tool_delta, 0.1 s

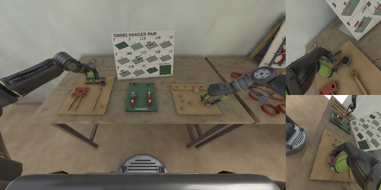R 366 434 309, 1 100 1, -96 0 27, 22, tips 15 28 124, 25 64 126, 7 66 125, -10 41 57, -22 41 52. L -319 422 488, 0 100 0, -4 0 -100, 20, tips 15 -29 124, 23 -64 125, 6 -64 125, -10 -40 66, -22 -39 60. Base. Head 0 50. Camera 464, 0 77 64, 100 0 0

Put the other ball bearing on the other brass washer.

R500507487500500500485t502516495i498492497m500492497r499501499l500500500 L500500500500500500501t500500500i500500500m500500500r500500500l500500499 B500500500
